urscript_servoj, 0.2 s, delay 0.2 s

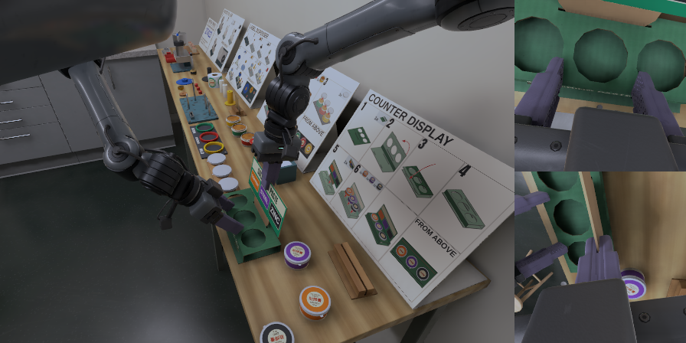R joints 72 21 -113 97 -58 -10 109, 346 -57 119, -15 12 -98, 80 -57 -19, 1. L joints 37 26 -124 100 35 -50 57, 270 -3 42, 52 -38 -77, -59 -81 0, 70. Torso joints 681. Base. Camera -124 -360 558, 66 47 -59, 57 -82 -1
servoj([1.2602, 0.3637, -1.9754, 1.6874, -1.0120, -0.1707, 1.9021]) # right
rq_move(252) # right
servoj([0.6525, 0.4536, -2.1565, 1.7503, 0.6155, -0.8770, 0.9898]) # left
rq_move(64) # left
set_torso([0.681])
set_base([0.000, 0.000, 0.0000])

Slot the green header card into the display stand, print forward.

servoj([1.2567, 0.3261, -1.9906, 1.7214, -1.0381, -0.2746, 1.9747]) # right
rq_move(255) # right
servoj([0.6509, 0.4541, -2.1535, 1.7457, 0.6009, -0.8756, 0.9969]) # left
set_base([0.000, 0.000, -0.0001])
